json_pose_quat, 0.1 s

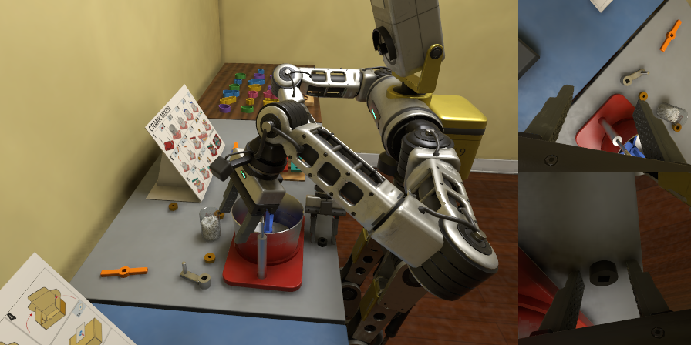R 214 89 15, 1 45 -89, -100 3 0, 46. L 406 389 301, 38 -1 -92, 51 -83 22, 64. Base. Camera 306 887 705, 9 -85 -52, -99 -11 0
{"right": {"position": [0.214, 0.089, 0.015], "rotation": [0.166, -0.677, 0.699, 0.162], "gripper": 0.046}, "left": {"position": [0.406, 0.389, 0.301], "rotation": [0.059, 0.939, 0.285, 0.185], "gripper": 0.064}, "base": [0.000, 0.000, 0.000]}

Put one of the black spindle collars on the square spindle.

{"right": {"position": [0.214, 0.091, 0.014], "rotation": [0.166, -0.676, 0.699, 0.162]}}
